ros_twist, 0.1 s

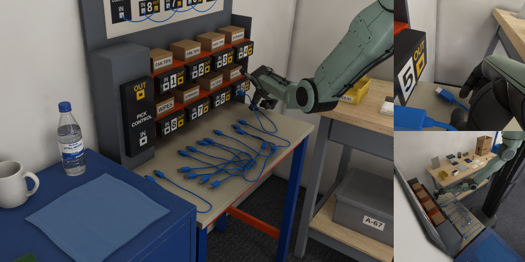R 689 -383 25, 40 -3 -92, -9 -100 -1, 12, tips 22 35 129, 23 78 130, 8 53 89, -14 48 80. Base. Camera -176 830 714, 63 -61 -48, -69 -72 2

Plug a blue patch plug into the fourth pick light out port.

twist: {linear: {x: 0.028, y: -0.034, z: -0.020}, angular: {x: -0.01, y: -0.08, z: 0.06}}
gripper: {position: 0.012}
thumb: {thumb_x: 0.000, thumb_y: 0.000, thumb_z: 0.000}
index: {index_x: 0.000, index_y: 0.000, index_z: 0.000}
middle: {middle_x: 0.000, middle_y: 0.000, middle_z: 0.000}
ring: {ring_x: 0.000, ring_y: 0.000, ring_z: 0.000}
cmd_vel: {linear: {x: 0.000, y: 0.000}, angular: {z: 0.00}}
